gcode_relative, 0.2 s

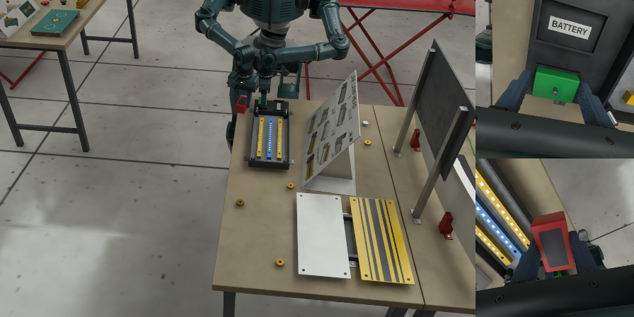R 596 -67 131, -1 1 -100, -23 -97 0, 39. L 433 9 45, 0 0 -100, 100 5 0, 65. Base. Camera 2031 58 1092, -75 -7 -66, -12 99 3

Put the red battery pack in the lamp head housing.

T1 G91 G1 X0.0 Y0.0 Z0.0 A0.0 B0.0 C0.0 S29.4
T2 G91 G1 X0.0 Y0.2 Z10.8
